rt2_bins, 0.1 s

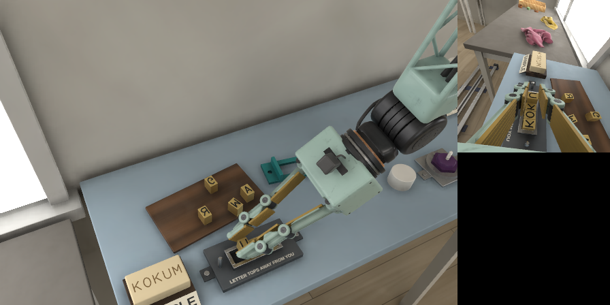R 666 452 70, 6 79 -61, 100 -1 9, 25. Camera 336 671 717, 60 -32 -73, -45 -89 3

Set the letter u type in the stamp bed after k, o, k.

0 128 128 126 128 128 128 233
